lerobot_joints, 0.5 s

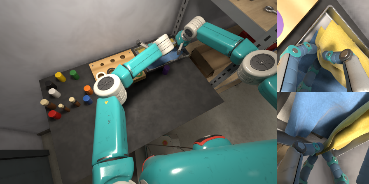R joints 93 9 -101 23 98 -57 19, 708 -97 48, 43 -4 -90, 87 29 40, 0, tips 0 -7 120, 101 0 103, 0 6 119, -22 0 123. L joints 74 20 -60 66 -140 84 75, 640 101 47, 49 15 -86, 81 27 51, 0, tips 0 7 120, 21 0 123, 0 -6 119, -98 0 106. Torso joints 398. Base. Camera 157 236 642, 40 -8 -91, -12 -99 4
{"right_j1.pos": 93.0, "right_j2.pos": 8.9, "right_j3.pos": -100.8, "right_j4.pos": 22.6, "right_j5.pos": 98.0, "right_j6.pos": -57.2, "right_j7.pos": 19.4, "right_grip.pos": 0, "right_thumb_x.pos": 0.0, "right_thumb_y.pos": -7.5, "right_thumb_z.pos": 120.4, "right_index_x.pos": 101.3, "right_index_y.pos": 0.0, "right_index_z.pos": 103.4, "right_middle_x.pos": 0.0, "right_middle_y.pos": 6.0, "right_middle_z.pos": 119.1, "right_ring_x.pos": -22.0, "right_ring_y.pos": 0.0, "right_ring_z.pos": 123.5, "left_j1.pos": 73.9, "left_j2.pos": 20.2, "left_j3.pos": -59.6, "left_j4.pos": 66.1, "left_j5.pos": -139.6, "left_j6.pos": 84.3, "left_j7.pos": 74.9, "left_grip.pos": 0, "left_thumb_x.pos": 0.0, "left_thumb_y.pos": 7.1, "left_thumb_z.pos": 120.2, "left_index_x.pos": 21.4, "left_index_y.pos": 0.0, "left_index_z.pos": 123.2, "left_middle_x.pos": 0.0, "left_middle_y.pos": -6.1, "left_middle_z.pos": 119.2, "left_ring_x.pos": -98.3, "left_ring_y.pos": 0.0, "left_ring_z.pos": 106.2, "t1.pos": 398.0, "forward.pos": 0.0, "left.pos": 0.0, "turn_left.pos": 0.0}

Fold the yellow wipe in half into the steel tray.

{"right_j1.pos": 92.7, "right_j2.pos": 8.6, "right_j3.pos": -99.7, "right_j4.pos": 21.7, "right_j5.pos": 99.1, "right_j6.pos": -60.9, "right_j7.pos": 17.2, "right_grip.pos": 0, "right_thumb_x.pos": 0.0, "right_thumb_y.pos": -0.2, "right_thumb_z.pos": 116.1, "right_index_x.pos": 101.4, "right_index_y.pos": 0.0, "right_index_z.pos": 103.4, "right_middle_x.pos": 0.0, "right_middle_y.pos": -3.5, "right_middle_z.pos": 113.5, "right_ring_x.pos": -21.9, "right_ring_y.pos": 0.0, "right_ring_z.pos": 123.5, "left_j1.pos": 74.2, "left_j2.pos": 19.1, "left_j3.pos": -58.6, "left_j4.pos": 64.3, "left_j5.pos": -136.5, "left_j6.pos": 86.5, "left_j7.pos": 73.7, "left_grip.pos": 0, "left_thumb_x.pos": 0.0, "left_thumb_y.pos": 0.4, "left_thumb_z.pos": 116.1, "left_index_x.pos": 21.6, "left_index_y.pos": 0.0, "left_index_z.pos": 123.8, "left_middle_x.pos": 0.0, "left_middle_y.pos": 3.6, "left_middle_z.pos": 113.3, "left_ring_x.pos": -97.8, "left_ring_y.pos": 0.0, "left_ring_z.pos": 106.7, "t1.pos": 398.0, "forward.pos": 0.0, "left.pos": 0.0, "turn_left.pos": 0.0}
